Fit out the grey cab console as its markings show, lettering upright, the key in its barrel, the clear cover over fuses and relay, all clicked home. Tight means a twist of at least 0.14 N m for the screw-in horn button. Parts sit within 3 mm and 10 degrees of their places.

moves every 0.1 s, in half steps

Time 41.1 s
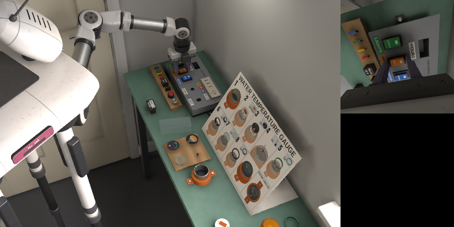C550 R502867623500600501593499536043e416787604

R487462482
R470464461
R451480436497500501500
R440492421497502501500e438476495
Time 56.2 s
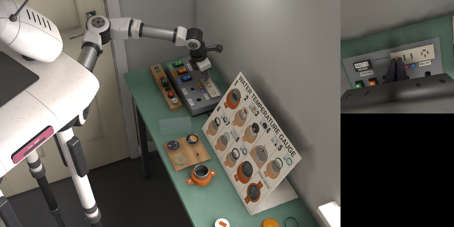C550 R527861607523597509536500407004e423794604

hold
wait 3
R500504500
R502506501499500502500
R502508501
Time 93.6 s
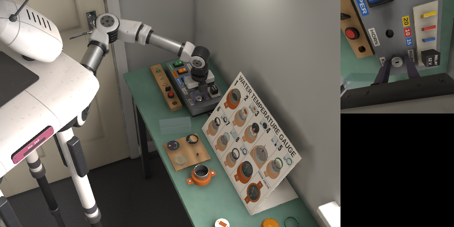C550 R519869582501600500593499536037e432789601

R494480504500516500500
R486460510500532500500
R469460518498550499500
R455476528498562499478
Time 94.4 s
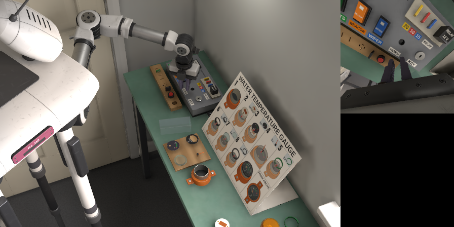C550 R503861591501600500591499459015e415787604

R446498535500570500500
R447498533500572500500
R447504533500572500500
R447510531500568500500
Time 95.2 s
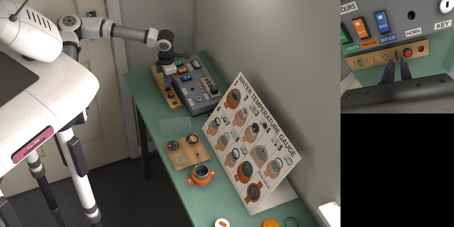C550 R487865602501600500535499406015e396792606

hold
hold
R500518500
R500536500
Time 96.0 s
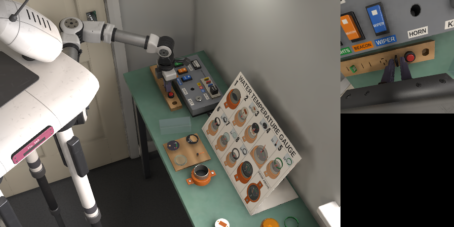C550 R486873601501600500535499406015e397796606

hold
R500500500502500501485
hold
hold
hold
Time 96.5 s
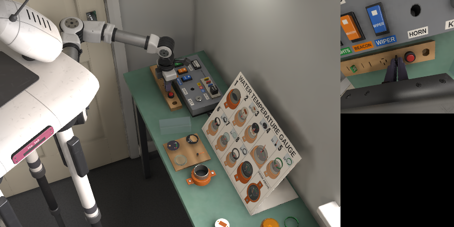C550 R486873601500600501535500406005e397796606

hold
hold
R500478500
R503456497
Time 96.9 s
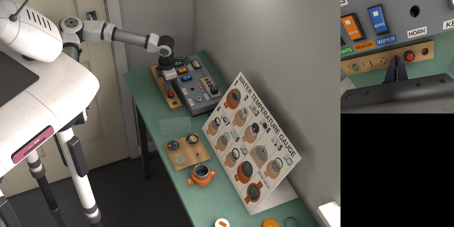C550 R486870602501600500535500406005e397795606

R523442485
R546444470
R570454458
R581468450
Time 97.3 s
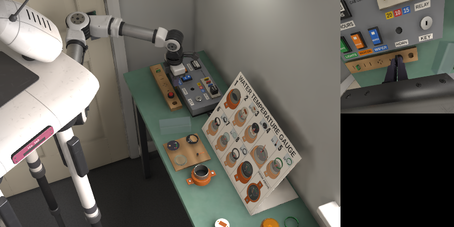C550 R495860596500600500535500406005e405790606

R584476449
R579480449500498500500
R571486454
R559496463
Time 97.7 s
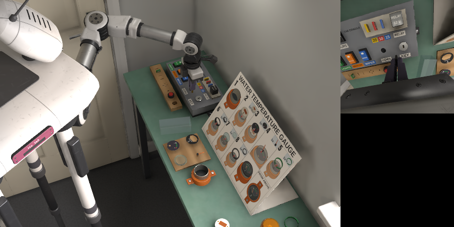C550 R513855585500600500536500407005e423788603

R542510473
R527518485
R514514492
hold
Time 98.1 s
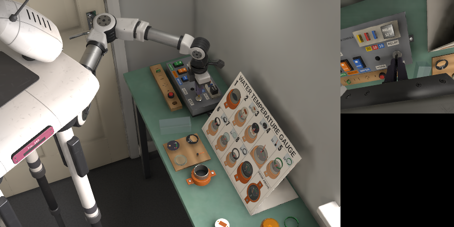C550 R518858582500600500536500407005e430789602

hold
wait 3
R500504500
R498508499
R498512499
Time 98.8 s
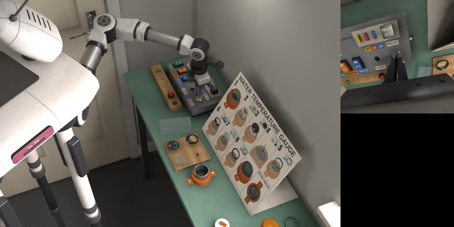C550 R518859581500600500536500407005e430790602

R499512502
R499512502
R500510500
R500512500
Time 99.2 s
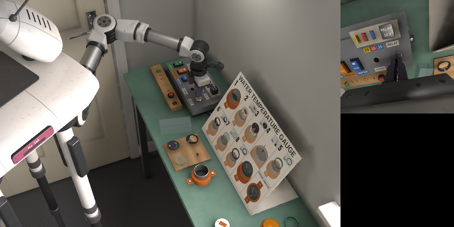C550 R518861582501600500536500407005e430791602

R500512500
hold
R500504500
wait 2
R500508500
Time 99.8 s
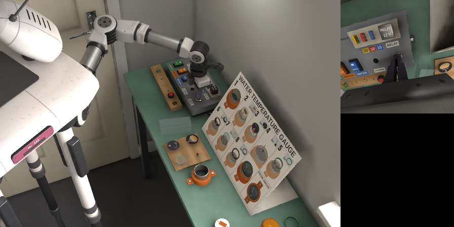C550 R518863582500600500536500407005e430792602

R500512500
R500516500
R500516500
R500514500
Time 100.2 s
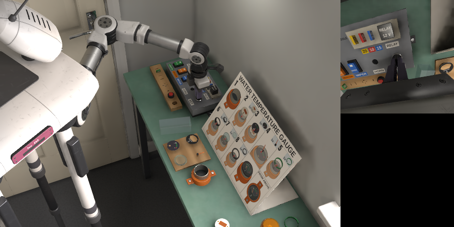C550 R518864582501600500536500407005e430792602

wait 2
R500508500
R500502500500500500510
R500500500
hold
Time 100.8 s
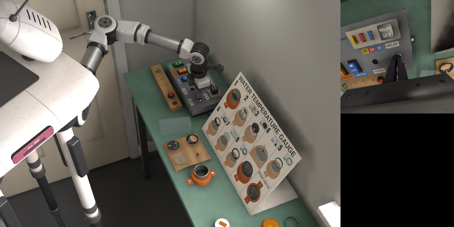C550 R518864582500600500536500407005e430792602

hold
hold
hold
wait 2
R498478499e500498500
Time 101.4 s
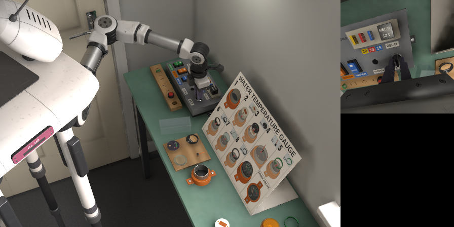C550 R518864581500600500536500407015e430792602

R494460493500502500500
R478462474500508500500
R457476451499514502540
R442494433499516502540
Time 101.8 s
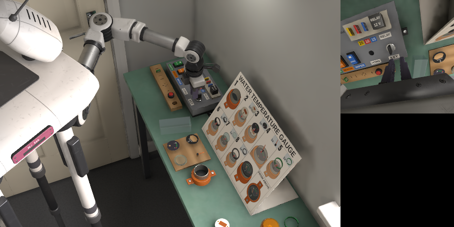C550 R512857575500600500529500404015e427789603

R437506424500518500540
R439514425498518499540
R441514430498516499535
R447518441499514502500
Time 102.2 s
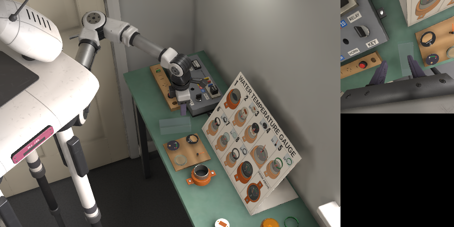C550 R499859559501600500518500402055e421788604

R458522452499512502500
R472526468499510502500
R484526481498506499500
R493518491
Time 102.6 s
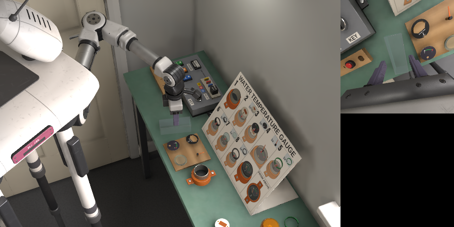C550 R494864553501600500511500401058e420789604

R499506497500502500500
hold
hold
hold
hold
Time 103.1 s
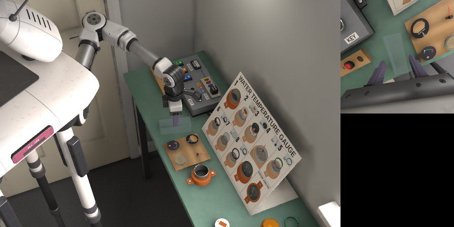C550 R494865553500600500511500401058e421790604

R498518499
R498534499
R499536497
R501528498
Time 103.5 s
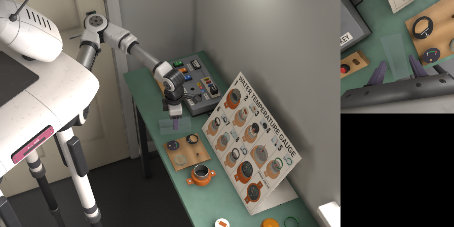C550 R494871553500600500511500401058e421792604

R500516500
R500506500
hold
R500500500500500500460
R500500500500500500460
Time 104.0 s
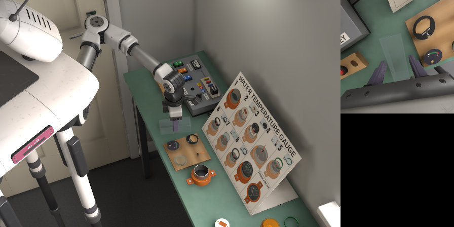C550 R494872553500600500511500401058e422793605

R500500500500498500460
hold
R500500500500500500460
R500500500500500500490
R500500500500500500490
R500500500500500500490
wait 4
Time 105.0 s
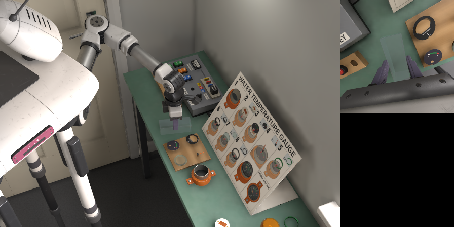C550 R494872553500600500511500401045e422793605

R501476503500486500500
R506450507500470500500
R516432519500454500500
R526428532500440500500
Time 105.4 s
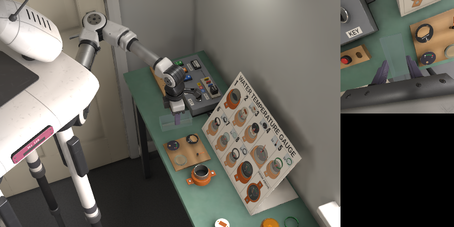C550 R495863555501600500530500405045e421788604

R537430544499432502500
R546438552501430503500
R552450560502430501500
R557462564501430498500e519484490
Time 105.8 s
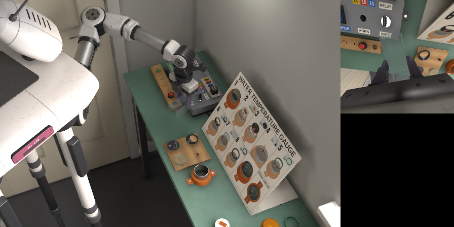C550 R504850565500600500572500431045e422781602

R560474568500430500500e527492491
R563486571500430500500e533498491
R562494573502430501500
R562498573503430499500
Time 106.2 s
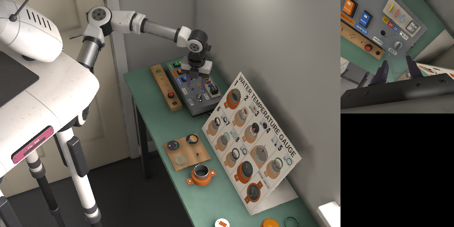C550 R517847580499600499597500476045e429780600

R562500573503430499500
R561506570501432498500
R551522558500440500500
R536538541502452501500
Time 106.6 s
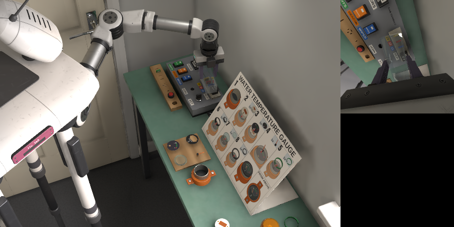C550 R529848594500600499597500524045e438782597

R519544522503472499500
R508540507
R500524500
hold
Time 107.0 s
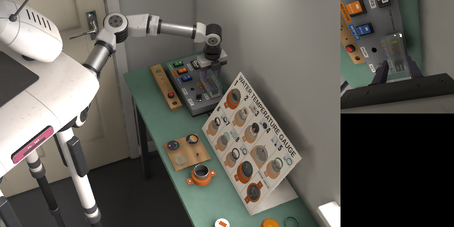C550 R531856597500600500593500536045e441786597

R498500499500500500500
hold
R500500500
R500504500
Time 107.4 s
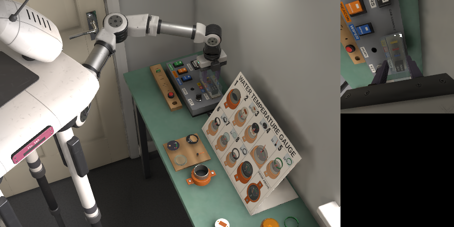C550 R531856597500600500593500536045e441786597

R500508500498500499500
R500510500
R500510500
R499510497
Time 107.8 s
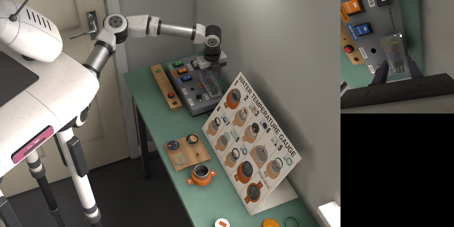C550 R531858597501600499593500536045e441787597

R499510497
R500510500
R500510500
R500508500
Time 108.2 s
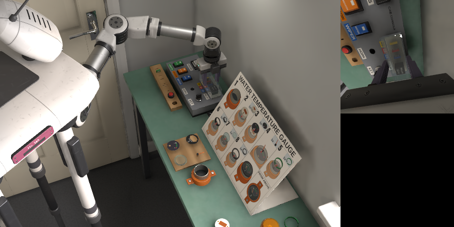C550 R531860597501600499593500536045e441788597

R500502500
hold
hold
R500506500
R500510500
